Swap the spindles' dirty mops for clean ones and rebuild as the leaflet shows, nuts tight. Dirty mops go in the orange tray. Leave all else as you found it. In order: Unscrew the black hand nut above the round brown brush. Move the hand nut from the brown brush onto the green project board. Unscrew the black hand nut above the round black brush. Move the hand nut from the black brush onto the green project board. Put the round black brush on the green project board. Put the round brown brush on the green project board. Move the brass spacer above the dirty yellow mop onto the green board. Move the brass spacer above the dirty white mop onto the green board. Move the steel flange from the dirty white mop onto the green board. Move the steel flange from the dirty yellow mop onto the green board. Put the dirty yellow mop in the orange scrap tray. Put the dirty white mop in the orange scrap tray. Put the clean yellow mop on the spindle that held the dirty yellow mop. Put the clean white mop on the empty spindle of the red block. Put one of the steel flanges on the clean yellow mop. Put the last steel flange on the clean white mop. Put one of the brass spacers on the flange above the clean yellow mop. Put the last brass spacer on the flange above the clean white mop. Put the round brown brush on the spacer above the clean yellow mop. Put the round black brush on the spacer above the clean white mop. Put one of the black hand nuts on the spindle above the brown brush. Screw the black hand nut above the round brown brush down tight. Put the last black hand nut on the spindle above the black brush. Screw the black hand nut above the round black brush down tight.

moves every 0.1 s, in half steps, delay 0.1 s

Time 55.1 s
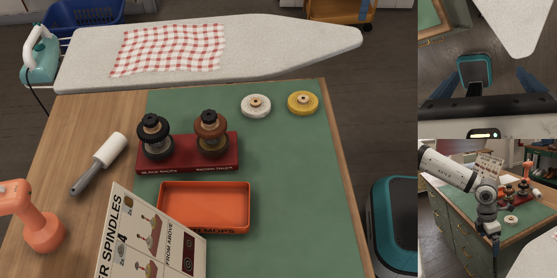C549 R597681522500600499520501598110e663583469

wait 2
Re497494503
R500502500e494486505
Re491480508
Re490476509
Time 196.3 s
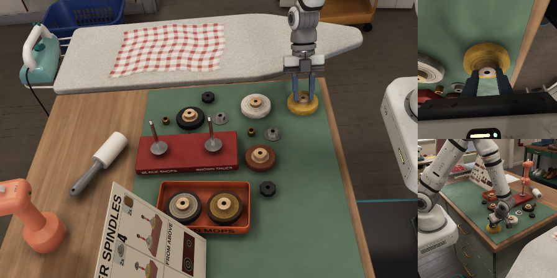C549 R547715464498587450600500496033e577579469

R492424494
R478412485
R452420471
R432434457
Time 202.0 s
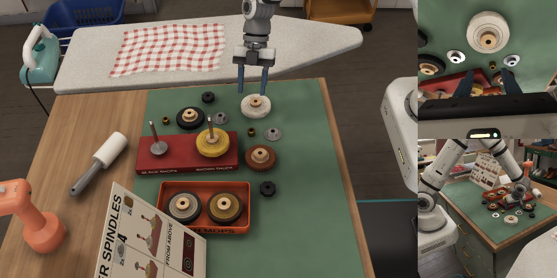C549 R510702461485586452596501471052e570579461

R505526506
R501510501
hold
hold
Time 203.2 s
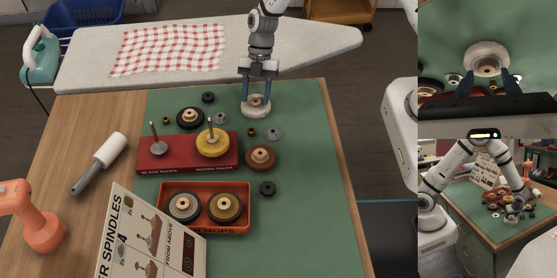C549 R512715464485587452595500470052e565586466

hold
hold
R500500500500500500460
R501500501500500500460
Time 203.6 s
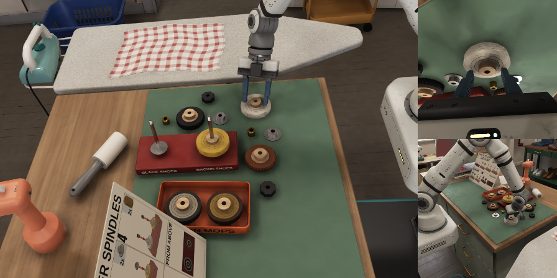C549 R512715464485587452595500470052e565586466

R501500501500500500460
R501500499500500500460
R500500500500500500463
hold
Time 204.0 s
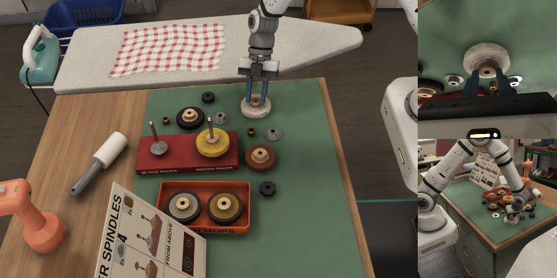C549 R512715464485587452595500470032e565586466

R500494500
R500474500
R499448499
R490422492
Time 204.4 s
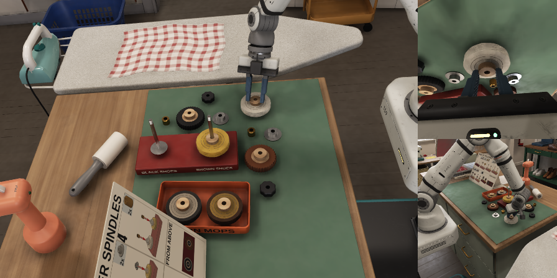C549 R512712464485587453595500470031e566585466

R475410485500498500500
R449420470
R429436457
R418446450
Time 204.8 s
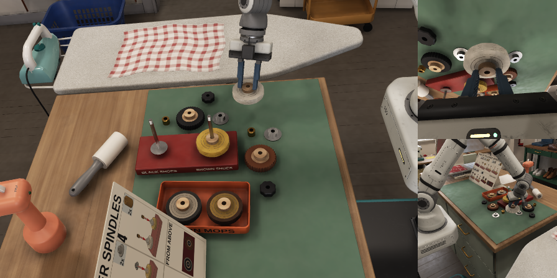C549 R505695460485587453596500470031e571578459

R416448449
R416448449
R415448450
R414448449
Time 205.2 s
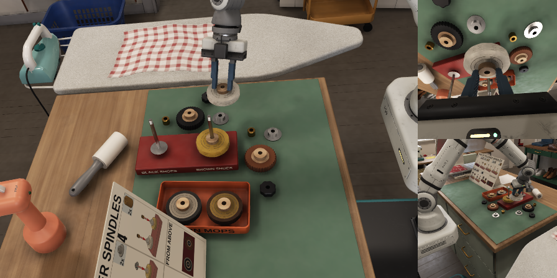C549 R487684449486587452596500471031e567579452

R414448449
R414452449
R412460447
R408474445
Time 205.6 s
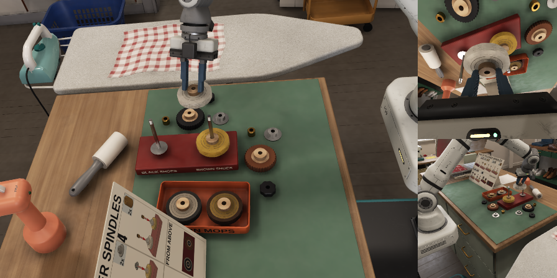C549 R469674439486587452596500471031e560583447

R407486444
R408496445
R415502450
R438508464
